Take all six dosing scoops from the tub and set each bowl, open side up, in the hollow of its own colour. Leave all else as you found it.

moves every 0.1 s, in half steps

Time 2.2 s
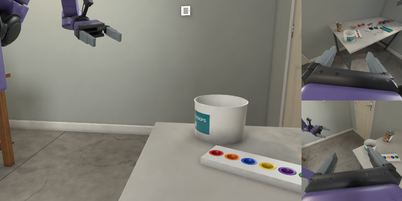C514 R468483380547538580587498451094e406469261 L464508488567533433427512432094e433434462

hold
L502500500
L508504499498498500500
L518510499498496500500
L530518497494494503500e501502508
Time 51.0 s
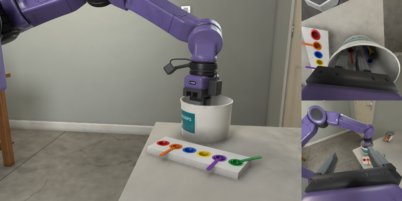C514 R468483380547538580587498451094e406469261 L530561420496600496562506579027e464471457

hold
L499504496500498500500
L499508492500496500500
L499514492500494500500
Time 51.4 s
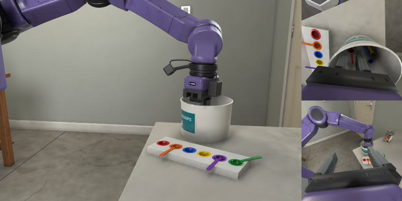C514 R468483380547538580587498451094e406469261 L529562419496600496561506579027e464471457

L499518494
L500516498
L498512500
hold
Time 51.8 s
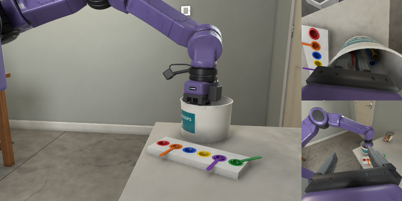C514 R468483380547538580587498451094e406469261 L529564419496600496559506580027e465472456

hold
L500500500
L500500500500500500497
hold
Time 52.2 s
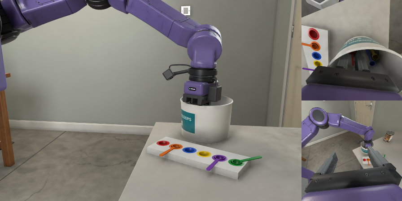C514 R468483380547538580587498451094e406469261 L529564419496600496559506580024e465472456

L500500500500500500497
hold
L500500500500500500497
hold
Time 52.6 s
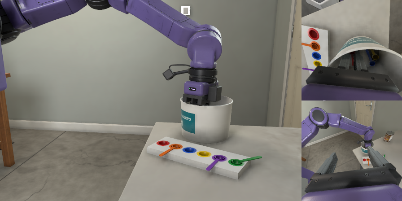C514 R468483380547538580587498451094e406469261 L529564419496600496559506580018e465473456

L500500500500500500497
hold
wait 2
L500484500e495488497
L500464500e491476495
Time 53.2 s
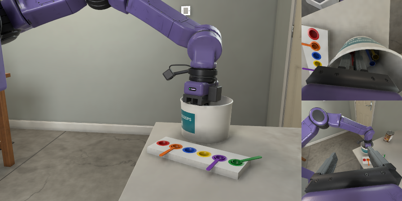C514 R468483380547538580587498451094e406469261 L529564419496600496559506580017e465472456

L500432500
L498408498500504500500
L493392495498514500500
L486390490498530500500
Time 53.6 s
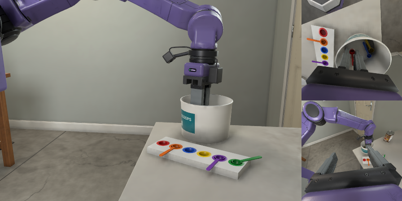C514 R468483380547538580587498451094e406469261 L529551418497600496561506579017e462465456

L475408482496552501500
L465432475496574499500
L454462467492596499500
L447484462491612497500
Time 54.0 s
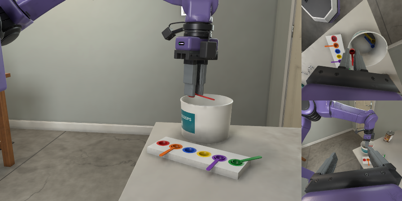C514 R468483380547538580587498451094e406469261 L524538415496600495585507551017e458458459

L442496457489624498500
L440500456489630498500
L440508458487628496500
L442518459487622496500e500504512
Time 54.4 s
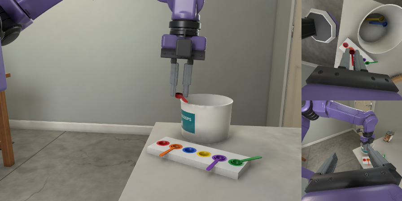C514 R468483380547538580587498451094e406469261 L514538408493600494598506482017e457457462

L449542462487610496500e506514509
L456560469489594498500e513522502
L467566475491570497500
L477556484494546499500
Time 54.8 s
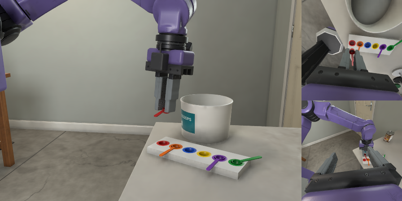C514 R468483380547538580587498450094e406469261 L507546402491599492572502431017e458460463

L488536492496526499500
L493516497
hold
hold
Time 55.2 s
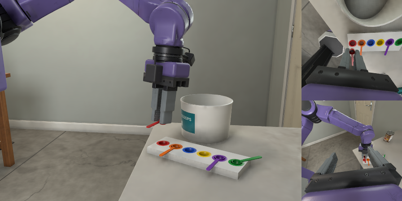C514 R468483380547538580587498451094e406469261 L505551401490599492564500423017e459462463

hold
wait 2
L500524498
L500546498
L499560496502502500500
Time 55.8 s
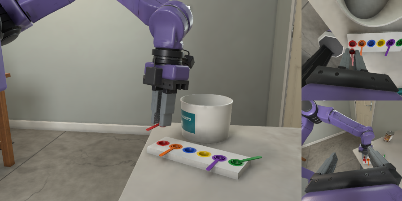C514 R468483380547538580587498451094e406469261 L505553401490599492564500423017e460464463

L502554498
L502540498
L500528500500500498500
L500518500
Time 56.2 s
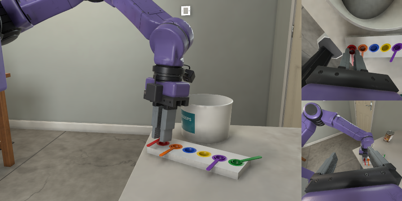C514 R468483380547538580587498450094e406469261 L505561400490599493564500423017e462468461

L498512502
L500508502
L500504500500500500506
hold
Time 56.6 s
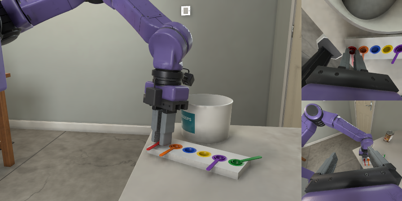C514 R468483380547538580587498451094e406469261 L505563401491599492564500423017e462468461

hold
hold
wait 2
L500482500
L502462502500500500497
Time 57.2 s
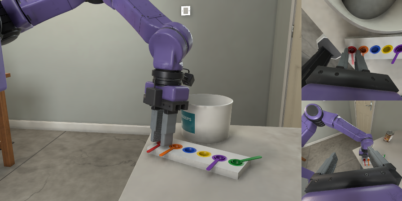C514 R468483380547538580587498451094e406469261 L505563401491599492564500423023e462468461

L512428508
L526406520502504498500
L556390543503508495497
L584394565505514493500
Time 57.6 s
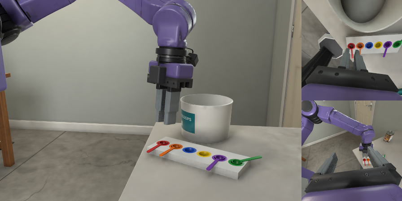C514 R468483380547538580587498451094e406469261 L509549403492599493562499422017e459463463

L614418584505516493497
L630448595505518491500
L632480597507518491497
L623500593507518491500
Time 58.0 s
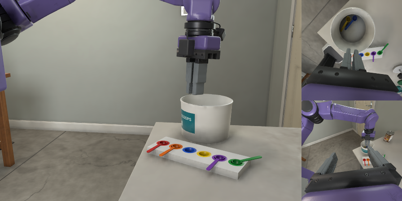C514 R468483380547538580587498450094e406469261 L526538416496600496556499417011e460464462

L598510573507514493497
L570512551505510493500
L539510528503506495497
L516506513
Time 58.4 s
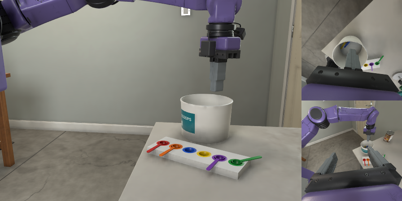C514 R468483380547538580587498450094e406469261 L542539428499600499548500413000e464472457

hold
hold
hold
hold
hold
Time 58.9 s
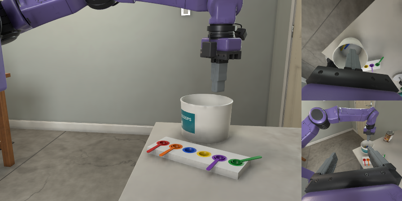C514 R468483380547538580587498451094e406469261 L543539429500600500548500412000e465472457

L500516500
L500534500
L500560500
L502578500
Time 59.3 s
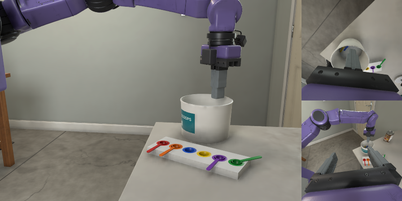C514 R468483380547538580587498451094e406469261 L543545429500600500548500412000e465474457

L502586500500502500500
L502582498
L500568498
L500552498
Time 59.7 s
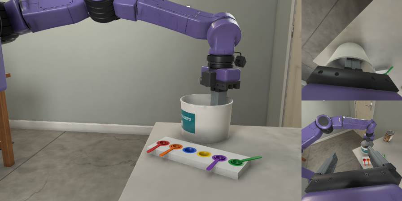C514 R468483380547538580587498450094e406469261 L543558428500600500547500412000e467481456

L500538500
L500526500
L500518500
L498512498
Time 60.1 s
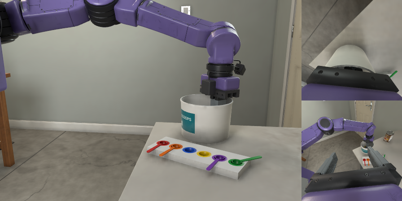C514 R468483380547538580587498451094e406469261 L543563428500600500547500412000e467484456

L497508494
L496502489
L492502479e498490490
L489502471500500500500
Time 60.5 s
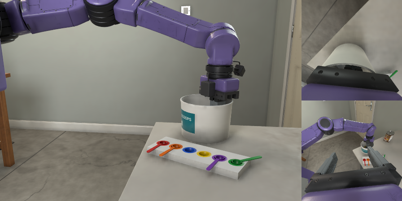C514 R468483380547538580587498451094e406469261 L542563426500600500547500412000e467484456

L489502471
L490500477
L495494485
L499488492500504498500
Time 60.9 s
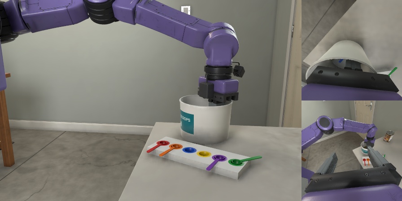C514 R468483380547538580587498451094e406469261 L541563423500600500547500412000e467483454

L500486500501520492500
L501490506502540486500
L500494510506562477500
L502496512507572472527
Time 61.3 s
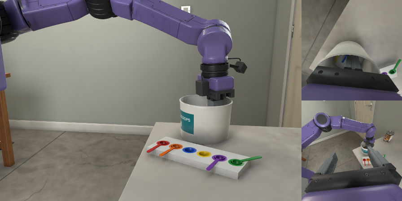C514 R468483380547538580587498451094e406469261 L541562423509600501525499403000e466479458

L501498508508560476500
L501498504504538485500
hold
L500500502
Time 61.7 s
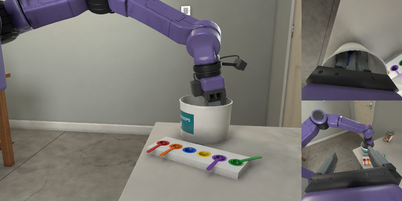C514 R468483380547538580587498451094e406469261 L541561424518598500503500400027e464475463

hold
hold
hold
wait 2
L498502500502480502497
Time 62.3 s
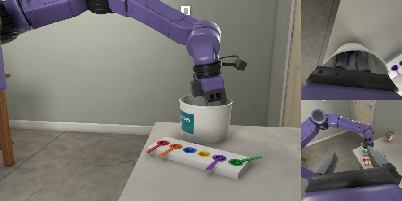C514 R468483380547538580587498451094e406469261 L541561424518598500503500400027e464475463

L496504503502462502496
L496506503502456502500
L498506500500464500500
L500510502
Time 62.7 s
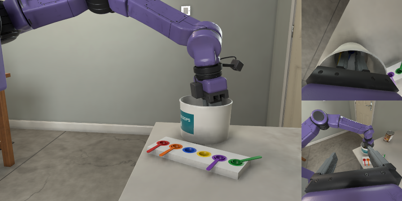C514 R468483380547538580587498450094e406469261 L541562425517598504521501402023e465475461

L500514502
L502514502
L502510500
hold
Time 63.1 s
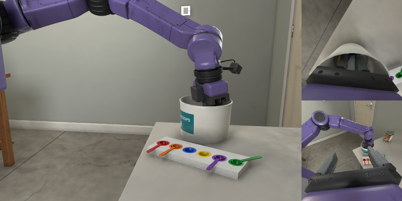C514 R468483380547538580587498451094e406469261 L541564425517598505527500404023e465477460

L500502500500500500497
hold
hold
L500500500500500500497
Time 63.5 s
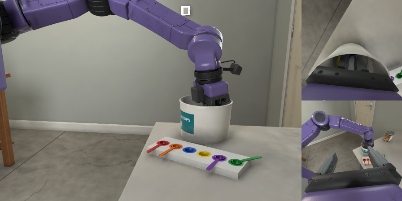C514 R468483380547538580587498451094e406469261 L541564425517598505527500404020e465477460

hold
L500500500500500500497
hold
hold
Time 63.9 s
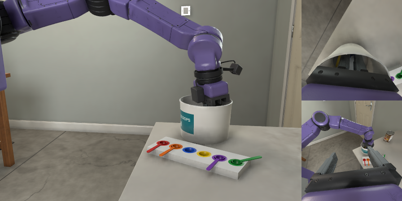C514 R468483380547538580587498451094e406469261 L541565425517598505527500404017e465477460

hold
hold
hold
hold
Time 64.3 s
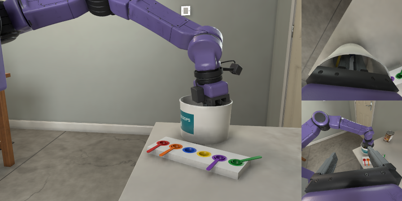C514 R468483380547538580587498451094e406469261 L541565425517599505527500404017e465477460

hold
hold
L500496500
L500486500
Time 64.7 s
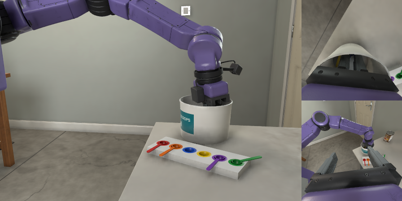C514 R468483380547538580587498451094e406469261 L541565425517599505527500404017e465477460

L500468500
L500442500
L497418496500498500500
L489398482498486502500
